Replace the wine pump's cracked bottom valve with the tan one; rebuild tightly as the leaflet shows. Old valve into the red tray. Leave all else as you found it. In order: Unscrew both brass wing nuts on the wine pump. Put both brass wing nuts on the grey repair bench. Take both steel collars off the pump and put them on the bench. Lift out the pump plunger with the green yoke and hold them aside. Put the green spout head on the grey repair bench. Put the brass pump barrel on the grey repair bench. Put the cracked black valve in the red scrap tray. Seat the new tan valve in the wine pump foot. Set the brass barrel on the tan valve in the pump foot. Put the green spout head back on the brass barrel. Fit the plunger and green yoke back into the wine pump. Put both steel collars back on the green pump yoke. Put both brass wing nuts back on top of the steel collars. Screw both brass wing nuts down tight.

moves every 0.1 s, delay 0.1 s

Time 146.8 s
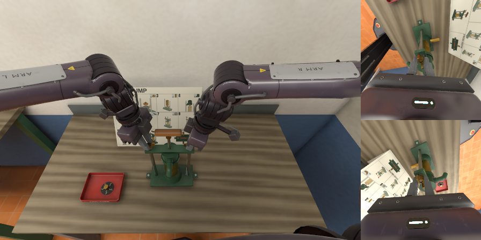C550 R507629326475597509467500406016e594544304 L472629326525596491536499593016e402540283 E490550

hold
hold
R501499497500502500540 L500499498499502501540
hold
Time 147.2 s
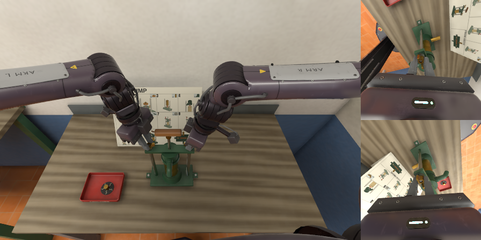C550 R507629326476597510462500408016e594544304 L472629326524597490542499591016e403540284 E490550

hold
hold
hold
L499500498500500500500
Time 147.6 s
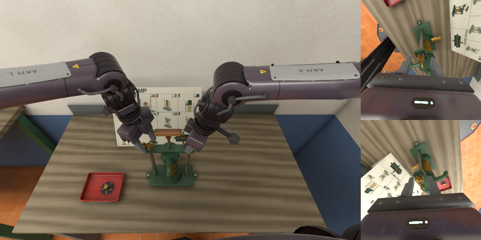C550 R507629326476597510461499408044e594544304 L472629326523597489543500590055e404539285 E490550

L499500499
hold
R499498499 L499498499
R502491498 L498493499
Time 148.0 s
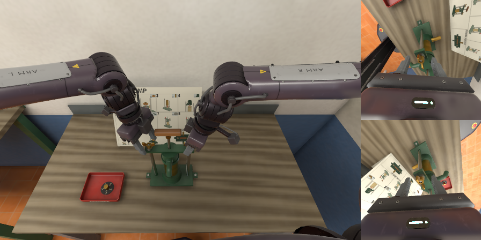C550 R507629326476597510460500408056e594544304 L472629326523597489543500590056e404539285 E490550

R505483495500499500540 L496486499500500500540
R511474490500496500540 L492477498500498500540
R519470483500492499540 L487471495500495500540
R526474476500487500540 L481476487500490500540
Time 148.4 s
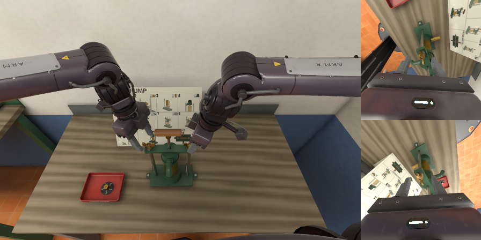C550 R511621323476597509464500407056e597542301 L469622326524597489541500591061e402537283 E490550

R530481471500483500540 L477483480500486500540
R530484470500481500534 L475486478500484500527
R528485472500482499500 L474487478500484500500
R522488479500487499500 L475488478500485500500e475499470
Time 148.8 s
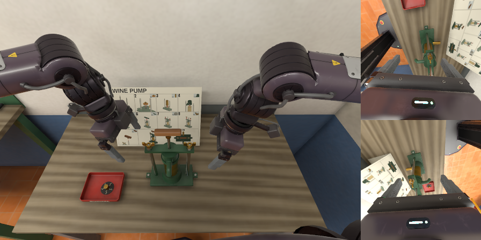C550 R524612312474596503489500401110e610541289 L459614319525597495520500598110e390535273 E490550

R514493487500491500500e510499485 L477489481500486500500e480498472
R506497493 L483492486500489500500
L490495491499494500500
L495498495499497500500
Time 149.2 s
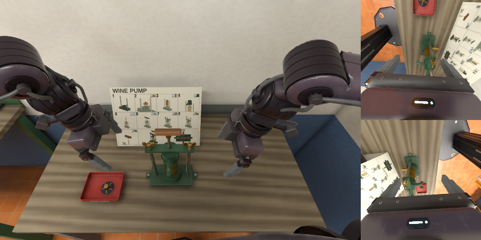C550 R529610307474597501500501400110e616541282 L450610312526597500501499600110e380535261 E490550

L499499498
hold
hold
hold
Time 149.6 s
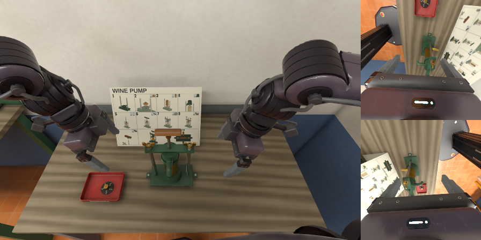C550 R529610307474597500500500400110e616541282 L450610311526597500500500600110e379535259 E490550

hold
hold
hold
hold
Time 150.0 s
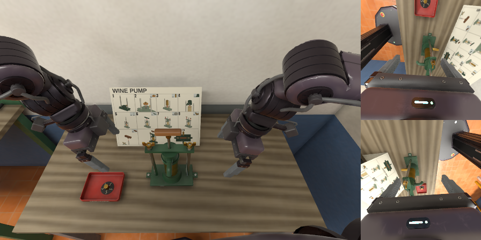C550 R529610307474597500500500400110e616541282 L450610311526597500500500600110e379535259 E490550

hold
hold
hold
hold
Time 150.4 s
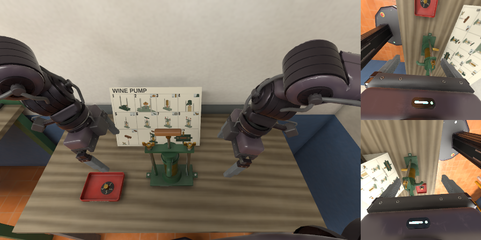C550 R529610307474597500500500400110e616541282 L450610311526597500500500600110e379535259 E490550

done
